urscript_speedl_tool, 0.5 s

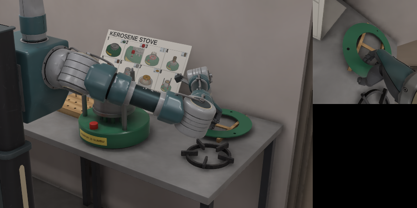R 175 813 1623, -18 97 -18, 68 25 69, 58, tips 15 10 124, 23 83 125, 6 83 125, -10 40 66, -21 39 59. Base. Camera 840, 0 40 91, 100 -1 0

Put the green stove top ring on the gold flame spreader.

speedl(in_tool([0.002, 0.001, 0.007, 0.00, 0.00, 0.00]), a=5)
rq_move(104)
set_thumb([0.000, 0.000, 0.000])
set_index([0.002, 0.001, 0.000])
set_middle([0.000, -0.002, 0.000])
set_ring([0.000, 0.000, 0.000])
set_little([0.000, 0.000, 0.000])
set_base([0.000, 0.000, 0.000])
